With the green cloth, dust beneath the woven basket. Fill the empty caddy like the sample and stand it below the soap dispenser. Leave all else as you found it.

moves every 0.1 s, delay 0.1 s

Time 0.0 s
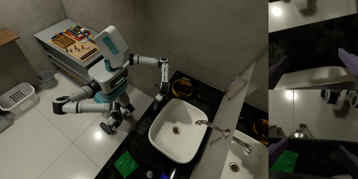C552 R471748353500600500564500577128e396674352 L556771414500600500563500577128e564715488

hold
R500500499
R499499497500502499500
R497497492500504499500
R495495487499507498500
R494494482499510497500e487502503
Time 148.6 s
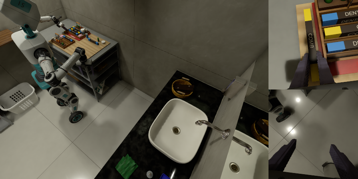C552 R390746480500600500600500503087e352693417 L249788736528588538581500442018e204706643

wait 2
L500492501
L500481500
L500465498500502500500
L501454494500505500500
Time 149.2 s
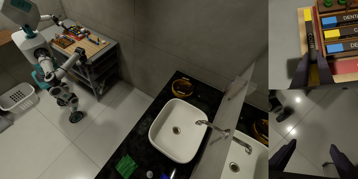C552 R390746480500600500600500503087e352693417 L249783736528588538581500441018e203705643

L503461481501516499500
L506477466501529499500
L506491458501535499500
L507497456501536498500
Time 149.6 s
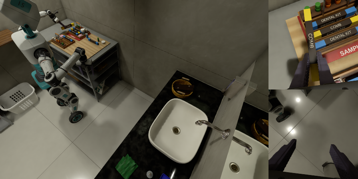C552 R390746480500600500600500503087e352693417 L251768725539587529560500420018e193700639

L506500454500537498500
L506501454500537498500
L505500454499537497500
L504500454499537497500
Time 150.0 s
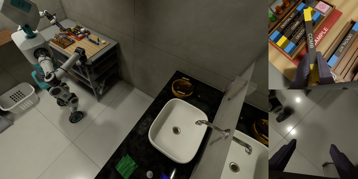C552 R390746480500600500600500503087e352693417 L253768706550586505509501400018e186701636

L503501454499536498500
L503503454499535498500e504499503
L502515460499531498500e507500506
L501527469499525499500
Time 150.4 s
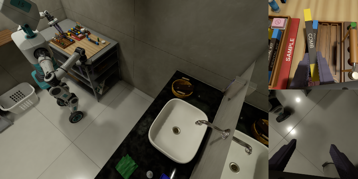C552 R390746480500600500600500503087e352693417 L254769686549584477457501410018e186701635

L500528483499514500500
L499522495
L499512500
hold
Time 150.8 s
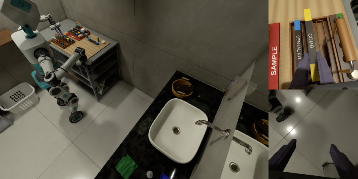C552 R390746480500600500600500503087e352693417 L254780680544584468442500419018e189703637

hold
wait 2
L500503501499500500500
L501507502
L501508501
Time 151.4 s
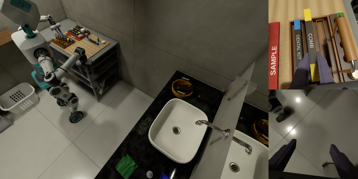C552 R390746480500600500600500503087e352693417 L254780680544584468442499419018e190703638

L499507501
L498507501
L497507502
L499505501501500501500
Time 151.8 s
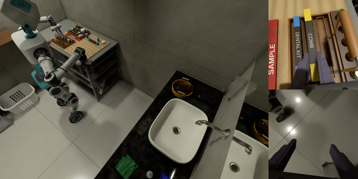C552 R390746480500600500600500503087e352693417 L254784680544584468442499419018e192704638

L500504500503500503500
L501504499504500505500
L501504499503500505500
L501502500
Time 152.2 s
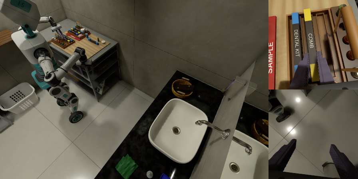C552 R390746480500600500600500503087e352693417 L254786681540587471442500419018e191704638

hold
hold
hold
L500500500500500500513
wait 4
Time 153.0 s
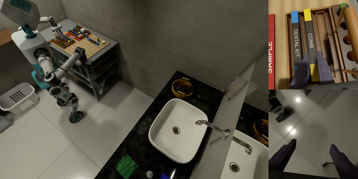C552 R390746480500600500600500503087e352693417 L254787681538588472442499419018e191704638

hold
hold
hold
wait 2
L500491499
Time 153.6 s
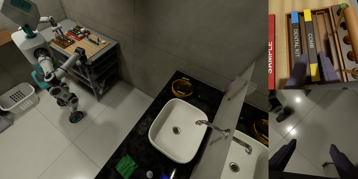C552 R390746480500600500600500503087e352693417 L254787681538588472442499419031e191704638

L500479499
L500462500
L500449500
L500443500
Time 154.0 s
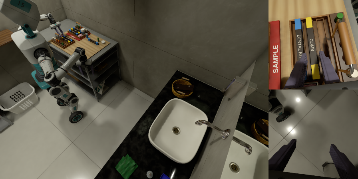C552 R390746480500600500600500503087e352693417 L254774680539588472442499419031e189702637

L500444500
L500457500
L500474500
L500488500
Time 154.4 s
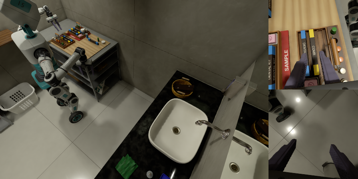C552 R390746480500600500600500503087e352693417 L254753680539588472442500418031e187698636

hold
hold
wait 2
B500500499
B501500491
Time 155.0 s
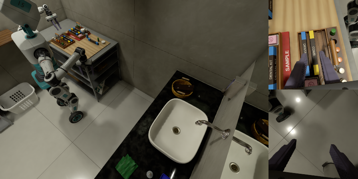C552 R390746480500600500600500503087e352693417 L254751680538588472442499419031e188698636

B503500477
R500500499 L502500500 B506500461
B508500448
L502500500 B509499439
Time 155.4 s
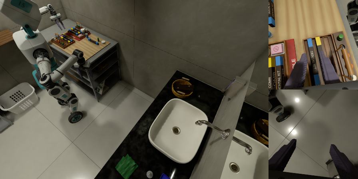C552 R387746470500600500600500494087e346693412 L270751681536588468435499424031e197698642

R500500499 B509499433
B509499432
B509500435
B508500443
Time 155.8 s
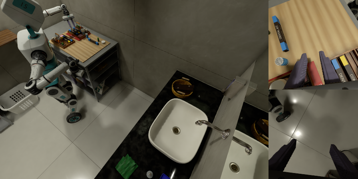C552 R378746447500600500597500474087e326693399 L306751678529588462421499439031e226698654

B507500453
B505500467
R500500501 L499500500 B502500483
R501500502 L498500501
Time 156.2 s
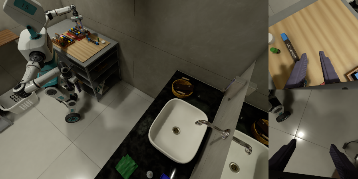C552 R371746434500600501592500462087e310693392 L329751672523588459414499449031e249698659

hold
R500500500
hold
hold
hold
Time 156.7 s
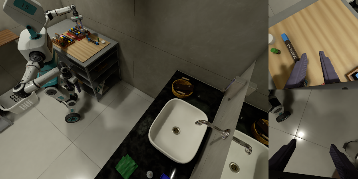C552 R371746434500600500592500462087e310693392 L328751673524588459414499449031e250698659

L500493503501500501500
L501486510504498503512
L503487529513495508500
L503494549521492513522
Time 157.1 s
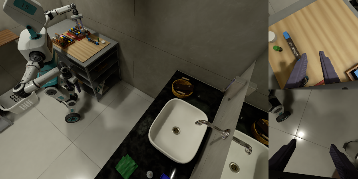C552 R371746434500600500592500462087e310693392 L328748676521591464415499447031e251697660

L503510556524491516500
L502527552522492516517
L502542535515495511500
L501549518508498505500
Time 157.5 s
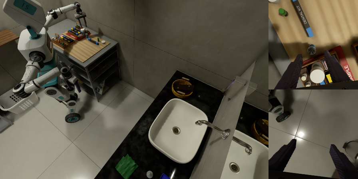C552 R371746434500600500592500462087e310693392 L330754698503600495422499438055e265694659

L499541507
L499526502
L500512500
hold
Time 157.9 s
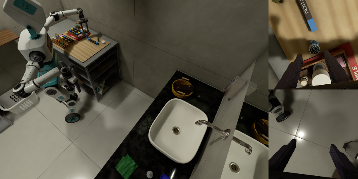C552 R371746434500600500592500462087e310693392 L330769701500600500423500437055e267699659

hold
hold
L501507495500499500500
L502514491
L501518494
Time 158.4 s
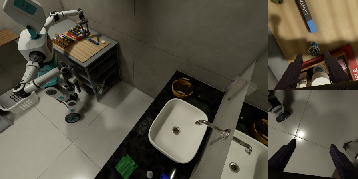C552 R371746434500600500592500461087e310693392 L330772699500600500423500436055e267699659

L501517498
L500511499
L500504500
hold
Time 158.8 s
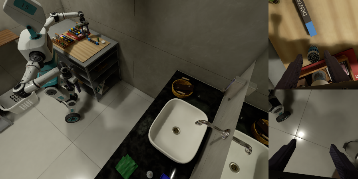C552 R371746434500600500592500462087e310693392 L330778698500600500423500436055e267701659

L500500500500500500477
hold
hold
hold
hold
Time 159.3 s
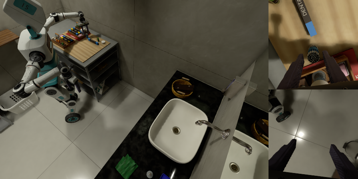C552 R371746434500600500592500462087e310693392 L330778698500600500423500436038e267702659

L500500500500500500497
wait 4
L500500500500500500524
hold
hold
hold
